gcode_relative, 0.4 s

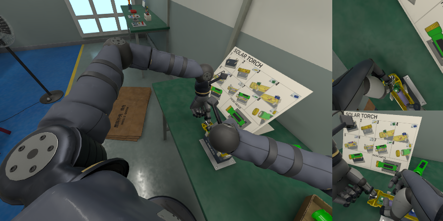R 485 63 108, 32 44 -84, 82 -58 0, 15, tips 17 26 106, 17 68 108, 6 43 74, -10 40 66, -21 39 60. L 512 107 82, -40 -67 -63, -33 -54 78, 0, tips 15 -37 125, 16 -52 126, 6 -44 69, -10 -41 61, -22 -40 55. Base. Head 37 48. Camera 113 47 548, 53 40 -74, 60 -80 0

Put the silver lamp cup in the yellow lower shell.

T1 G91 G1 X0.0 Y0.0 Z0.0 A0.0 B0.0 C0.0 S14.5
T2 G91 G1 X0.0 Y0.0 Z0.0 A0.0 B0.0 C0.0 S7.8
T2 M100 (thumb) 0.4 5.0 -0.2
T2 M100 (index) -0.3 -5.8 -0.8
T2 M100 (middle) 0.0 0.0 3.1
T2 M100 (ring) 0.1 0.1 2.3
T2 M100 (little) -0.2 0.0 2.0
